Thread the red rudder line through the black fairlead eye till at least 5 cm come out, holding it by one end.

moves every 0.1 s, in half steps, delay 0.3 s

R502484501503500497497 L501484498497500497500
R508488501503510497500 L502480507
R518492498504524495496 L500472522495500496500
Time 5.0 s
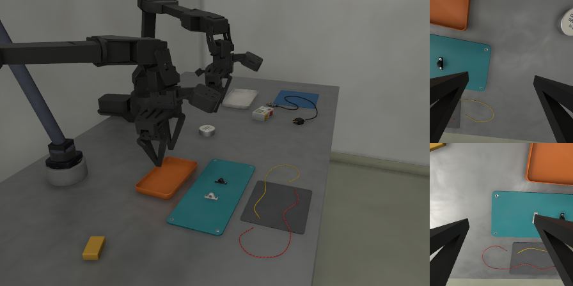C527 R475584396499600499516501599066 L501584470499600501517499598066

R527496496504540495500 L498466538
R539504494504546495497 L499456551491500495500
R545508494503548497500 L499454551
R550508494504548495496 L499462542
R548506493506550496500 L495470528
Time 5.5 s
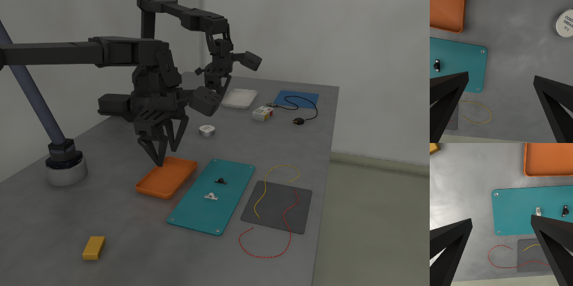C527 R478585395499600500536501593057 L501582475499600501518499598066

R546504492506550496497 L496474516495500496500
R544506491505550498500
R544508491503548497497
R544508491503548497500
R546508492504548495497
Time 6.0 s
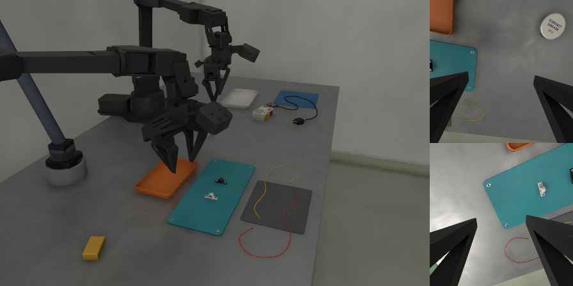C527 R485589394499600501563500577050 L501581480500600501517499598066

R546508492504548495500
R546508492504548495496
R546508492503550497500
R544508491503550497497
R543510489503548497500
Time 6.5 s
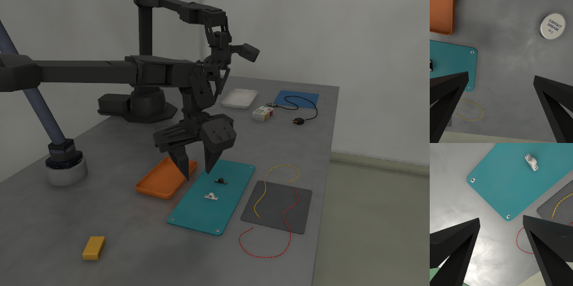C527 R492593392499600501586500552040 L501581480500600501517499598066

R543512489504548495497
R543512489504548495500
R545514490502550494497
R547514490502550494500
R546514492501548496496
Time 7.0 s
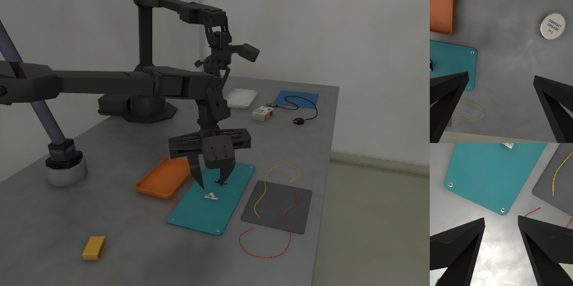C527 R499598389499600501598500520034 L501581480500600501517499598066

R544514491503548497500
R543516489503548497500
R540516490504548495500
R540516490502548494500
R540516492502548494500
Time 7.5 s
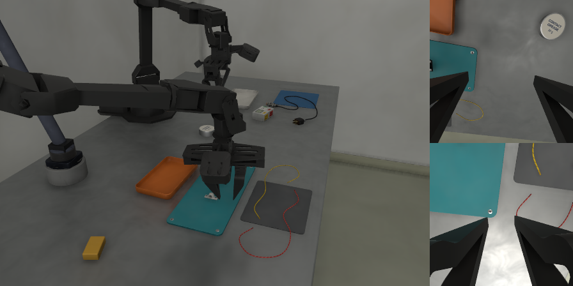C527 R507604387499600501598501481027 L500581480500600501517499598066

R538518491502548494500
R535518492502548494500
R531514491502548494500
R526510493502548494500
R523506496501548496500
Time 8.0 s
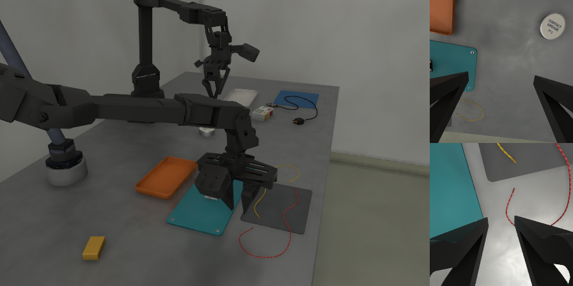C527 R512610385500600501588500452027 L500581480500600501517499598066

R520500499501540496500
hold
hold
hold
R508486501502502494496
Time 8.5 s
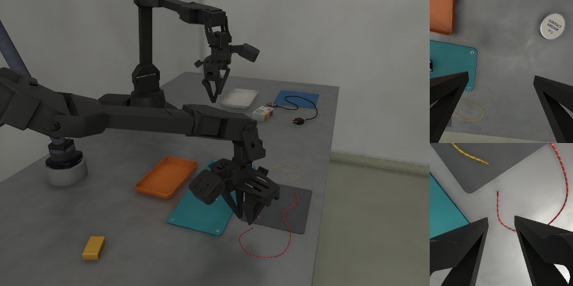C527 R514614384500600500570500428027 L500581480500600501517499598066

R504494501501498496500
R497504501501496498492
R493516502499494502500
R492524503499492502497
R494528504499492502500
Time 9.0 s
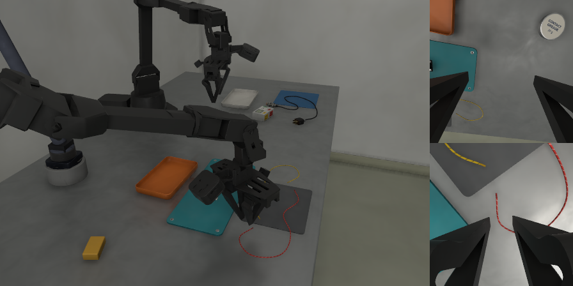C527 R514615384500600500569500428018 L500581480500600501517499598066

R495528507499492502500
R497522507499494502500
R499516508500494500500
hold
R502500507
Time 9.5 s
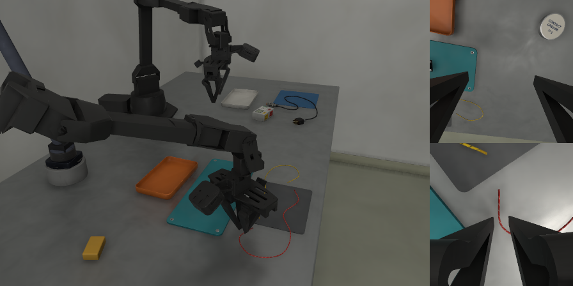C527 R513622384497600499573501431015 L500581480500600501517499598066

hold
hold
R502498507501500498485
hold
hold
hold
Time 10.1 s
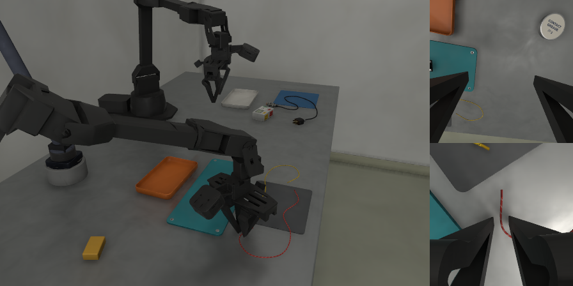C527 R513622384497600499573501432014 L500581480500600501517499598066

hold
hold
R509482499501498496500
R508454507502494494500
R503426520503486493500
R495400541503480493500
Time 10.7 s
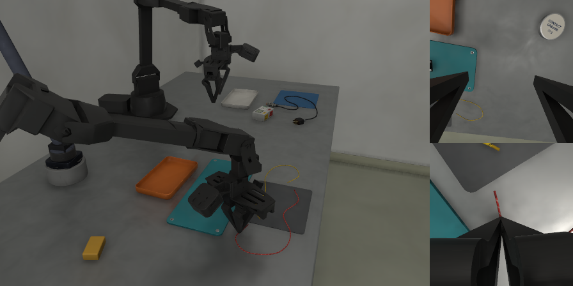C527 R512622386497600499574502433000 L500581480500600501517499598066

R483390564504474491500
R471400585504472491500
R464422593503470493500
R464444593503470493500
R466464592502470494500
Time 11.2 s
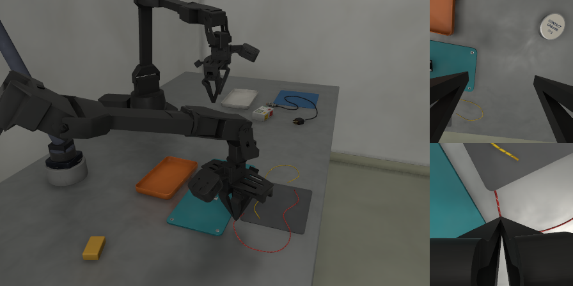C527 R508614393496600497583502444000 L500581480500600501517499598066

R470486589501472496500
R473502586501474498500
R479506582501476498500
R487504572501478498500
R496504561501482498500
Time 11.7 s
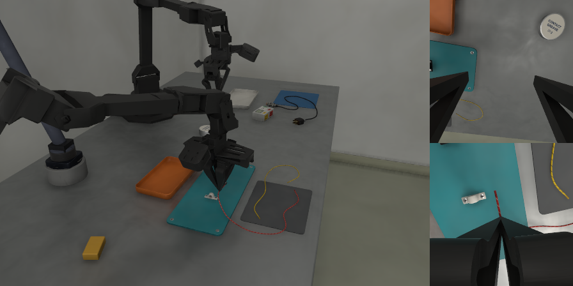C527 R500612410497600496592502461000 L500581480500600501517499598066

R503502548501486498500
R510502536501488496500
R510498525
hold
hold
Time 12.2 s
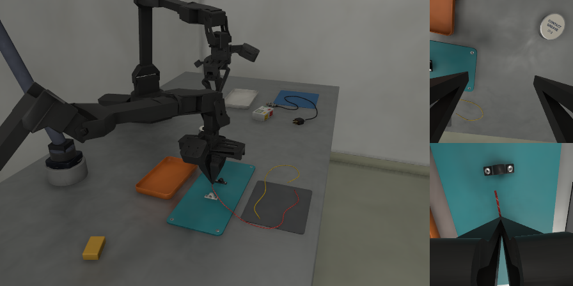C527 R498615420496600495596502471000 L500581480500600501517499598066

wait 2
R507484505503504497500
R510486502506510496500
R511488500506514496500
R511490498506516496500
R511488498504516495500
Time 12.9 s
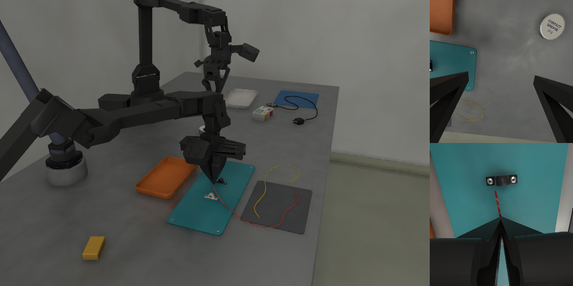C527 R499616421497600495596502471000 L500581480500600501517499598066

R509486499504514495500
R506482502503510497500
R506482502503506497500
hold
hold
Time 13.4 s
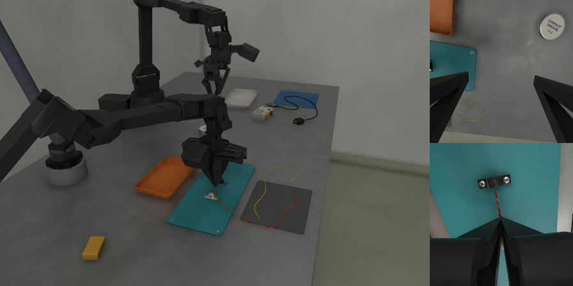C527 R500618421497600496592501462000 L500581480500600501517499598066

R505480504
R505482504
hold
R505484504503500497500
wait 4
R503486503
hold
R503488503
hold
R505484504
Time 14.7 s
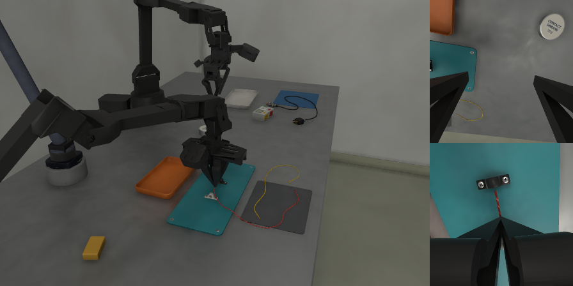C527 R500618421497600496592501461000 L500581480500600501517499598066

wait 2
R503484508504500495500
R504484512507500494500
R505486519507500492500
R506484524508500490500
R507482526508500490500
R507482526510500491500
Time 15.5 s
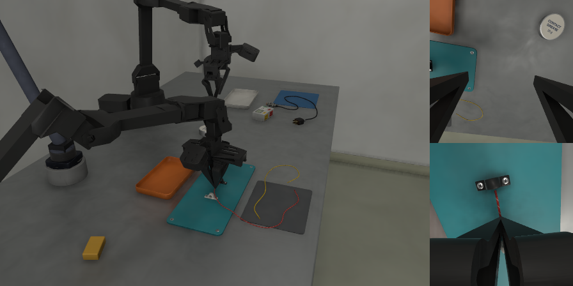C527 R500619422498600497592501461000 L500581480500600501517499598066

R510482525511500489500
R512482524511500489500
R510482523510500491500
R507482522507500492500
hold
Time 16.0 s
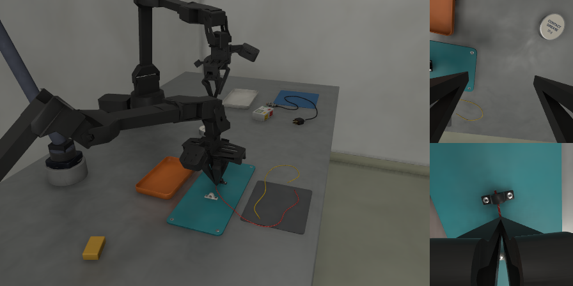C527 R501620426503600502592498460000 L500581480500600501517499598066

hold
hold
R505482508504500495500
hold
R505482508
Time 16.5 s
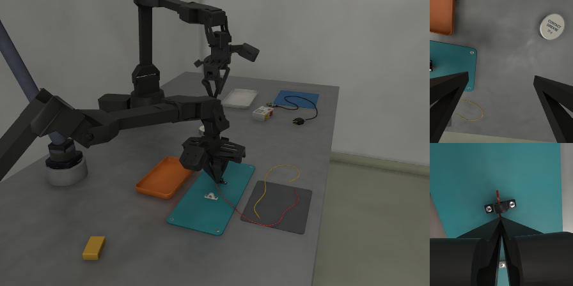C527 R501620427504600504592498460000 L500581480500600501517499598066

R503482508504500495540
R503482508504500495540
R503482508504500495539
hold
hold
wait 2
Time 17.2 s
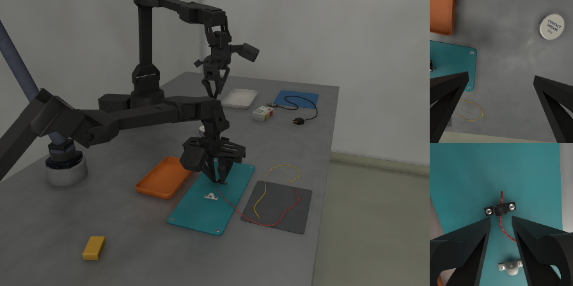C527 R502620427505600504592497460035 L500581480500600501517499598066

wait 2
R505480515502494494500
R508482523503488493500
R513482533504480491500
R513484539504478491500
R513482537505480491500
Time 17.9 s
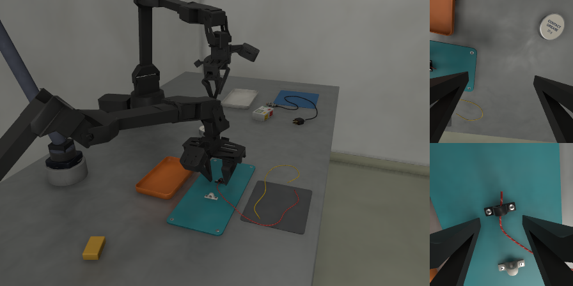C527 R502620428506600505593496463042 L500581480500600501517499598066

R509482531505484491497
R507488522
R505492515504494495493
R505492510
R505490508
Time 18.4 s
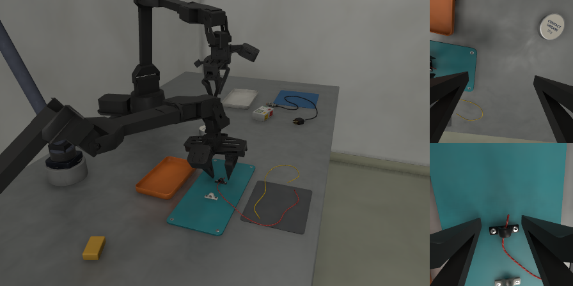C527 R503620433508599507596494474035 L500581480500600501517499598066

hold
hold
R509480505504500495500
R511472504505500493500
R513472505505500491500
R516472504
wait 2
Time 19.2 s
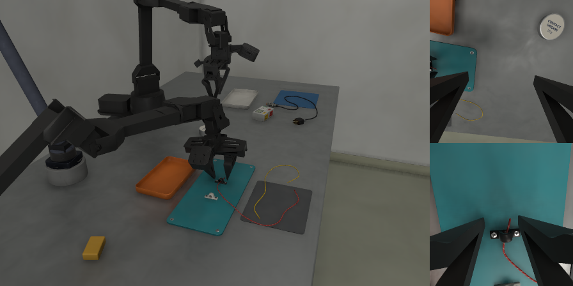C527 R504621434509599507597493475034 L500581480500600501517499598066

R510472502
hold
R510472502504500495466
hold
hold
hold
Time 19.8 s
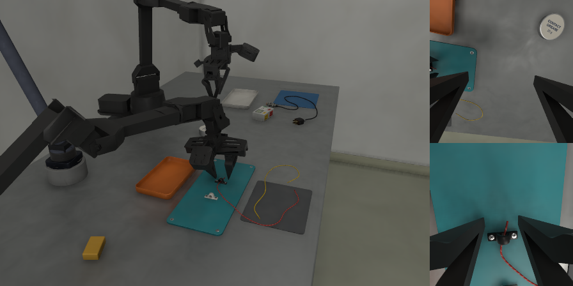C527 R504621434510599507597492475030 L500581480500600501517499598066

hold
hold
hold
hold
R509470504
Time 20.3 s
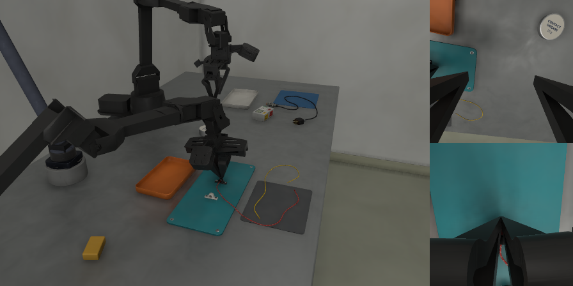C527 R504621434510599507597492475000 L500581480500600501517499598066

R510462513511500494500
R513454527519500490500
R519456544528498487500
R527460558535498488500
R530456565540498486500
R532458566540498486500
R531468559536500486500
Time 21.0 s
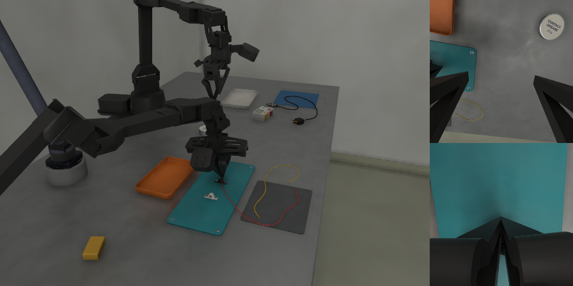C527 R506621440512597519597493475000 L500581480500600501517499598066

R526476549530500488500
R521480534
hold
R512480509
hold
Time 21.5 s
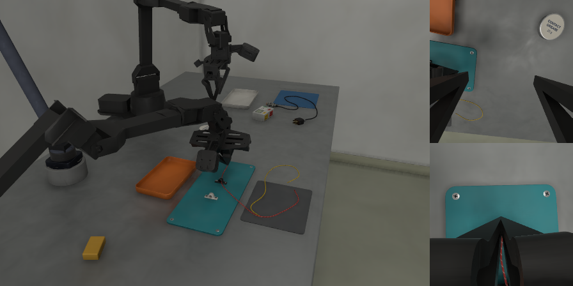C527 R509619449517592536596492474000 L500581480500600501517499598066

hold
R509476504506500496520
hold
hold
hold
R507474503504500495506
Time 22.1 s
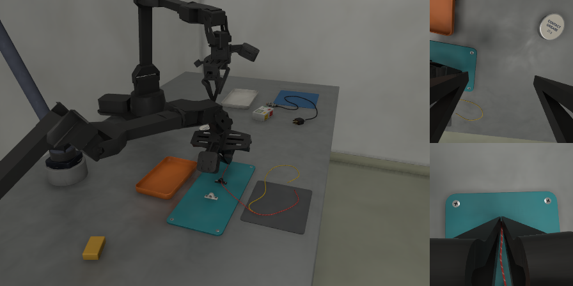C527 R509619450517591537596492474010 L500581480500600501517499598066

R504452501503500497500
R498426499503502499510
R491398490502502501500
R484372481503502499510
R480350475505500498500
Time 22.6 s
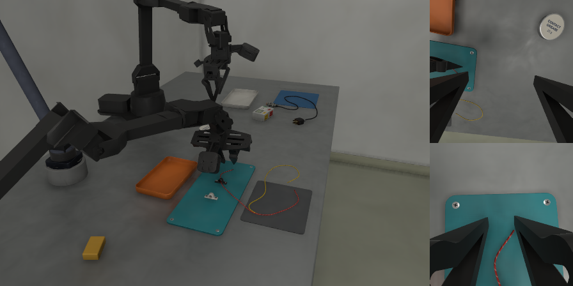C527 R509619450517591537596493474030 L500581480500600501517499598066

R474348466505498498500
R474366466
R477388470506500496500
R486412480
hold
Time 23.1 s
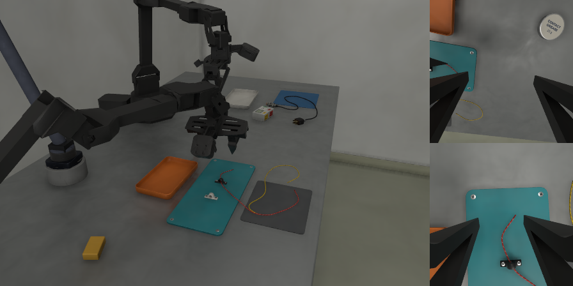C527 R504603444512593534597497475045 L500581480500600501517499598066

hold
hold
hold
hold
hold
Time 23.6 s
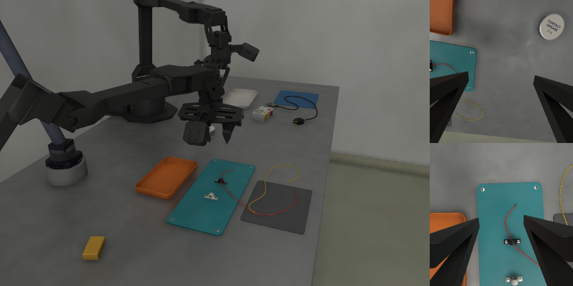C527 R502599441512593534597497475045 L500581480500600501517499598066

hold
hold
hold
hold
hold
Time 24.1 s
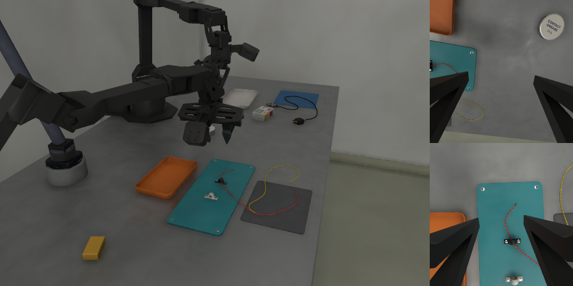C527 R502599441512593534597497475045 L500581480500600501517499598066

hold
hold
hold
hold
hold
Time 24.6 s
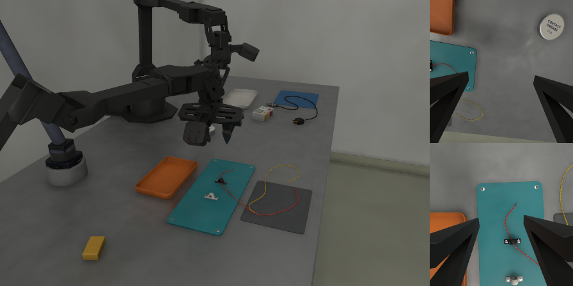C527 R502599441512593534597497475045 L500581480500600501517499598066

done
